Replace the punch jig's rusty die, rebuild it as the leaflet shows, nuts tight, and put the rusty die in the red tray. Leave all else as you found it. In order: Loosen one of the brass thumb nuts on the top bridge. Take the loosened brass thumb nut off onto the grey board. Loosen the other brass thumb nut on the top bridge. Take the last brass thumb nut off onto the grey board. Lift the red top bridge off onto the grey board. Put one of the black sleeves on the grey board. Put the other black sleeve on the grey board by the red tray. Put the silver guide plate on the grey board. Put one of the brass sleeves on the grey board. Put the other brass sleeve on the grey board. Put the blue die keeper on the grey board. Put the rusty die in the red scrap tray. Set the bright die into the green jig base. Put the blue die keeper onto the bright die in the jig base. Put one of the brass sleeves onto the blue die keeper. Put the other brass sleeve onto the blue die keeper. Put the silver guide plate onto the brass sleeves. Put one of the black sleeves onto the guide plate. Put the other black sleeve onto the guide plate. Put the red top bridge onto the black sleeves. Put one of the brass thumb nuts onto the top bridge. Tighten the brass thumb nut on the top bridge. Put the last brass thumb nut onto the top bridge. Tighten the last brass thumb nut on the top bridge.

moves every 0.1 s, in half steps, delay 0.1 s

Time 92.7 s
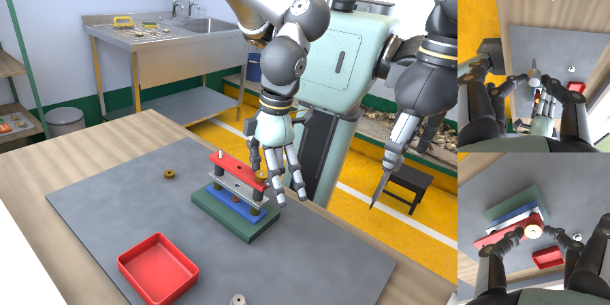C534 R527594374500600500514500401032t500474645i523603629m500524647r477601631e503507444 L574563346500600500433500426020t500521645i523422645m500483646r477422645e640484385

R500498502498614500500
R500500504498602500500e494518492
R498498504500562500500
R500498504500522500500
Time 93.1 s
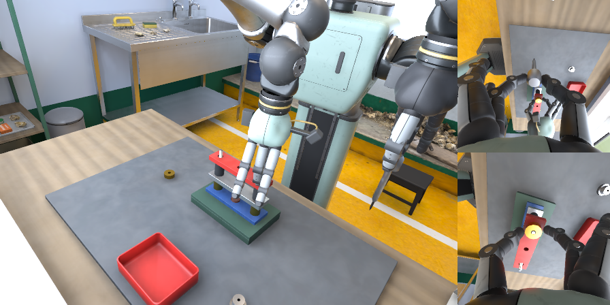C534 R527594374500600500449500414032t500474645i523603629m500524647r477601631e502509443 L574563346500600500433500426020t500521645i523422645m500483646r477422645e640484385

hold
hold
R498498502500498500500t500502500m500497500r500502498
R498498502500496500500t500505500m500494500e510492499
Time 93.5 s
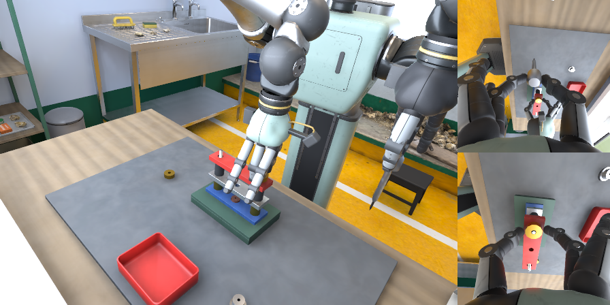C534 R527594374500600500446500416032t500474645i523603629m500524647r477601631e502509443 L574563346500600500433500426020t500521645i523422645m500483646r477422645e640484385

R498498504500494500500e512486501
R500498504500488500500t500499500m500494500e510488501
R500498504500450500500t500502499m500496498r500502498
R500498504500410500500t500505498i500498502m500491497r500500499
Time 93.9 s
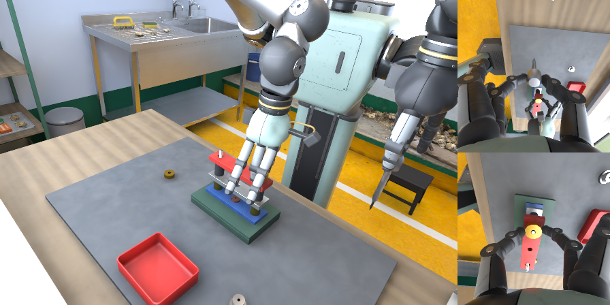C534 R527594374500600500454500411027t500476645i523603629m500521648r477600631e504506444 L574563346500600500433500426020t500521645i523422645m500483646r477422645e640484385

R500498504500388500500t500510497i500495505m500487495r500497503
R500498504500384498500i500492506m500487495r500494505
R500498504500382498500i500493506m500487495r500494505 Lm500519492
R500498504498380500500i500494505r500494505e525472511
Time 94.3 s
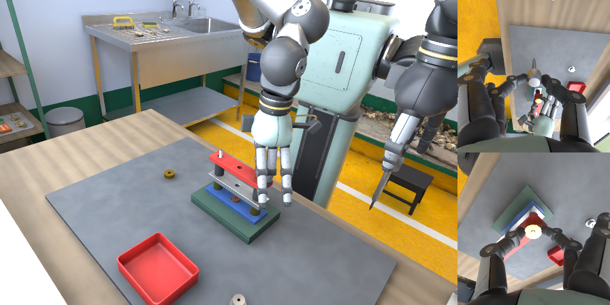C534 R528594374500600500535500406025t500477645i523596634m500520647r477596635e507501446 L574563346500600500433500426020t500521645i523422645m500483646r477422645e640484385

R500498504498382500500i500493505r500495504
R498498504500382498500
R498498504500382498500e530478506
R498498504500380500500i500496503r500499501
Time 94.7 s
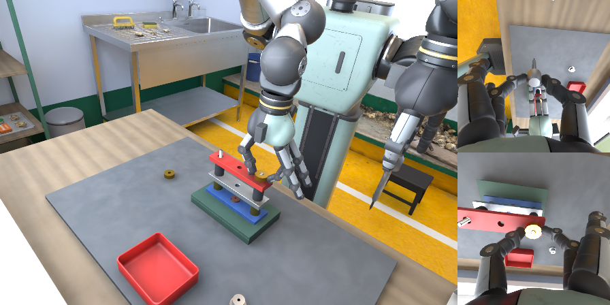C534 R528594374500600500598500480025t500477645i523589640m500520646r477590640e513495449 L574563346500600500433500426020t500521645i523422645m500483646r477422645e640484385

R500498504500384500500i500495503
R500498504500386498500i500496502
R498498504500386498500i500500499e510496499
R498498504500386500500i500499500e502502496
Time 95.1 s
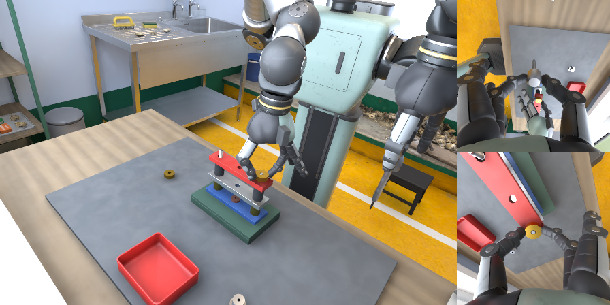C534 R527594374500600500579500562025t500477645i523584642m500520646r477588641e517492450 L574563346500600500433500426020t500521645i523422645m500483646r477422645e640484385

R500498504500388500500i500497502e500504496
R500498504500388498500i500494503e502502498
R498498504500386498500e500504498
R498498504500386500500i500498501e500504496
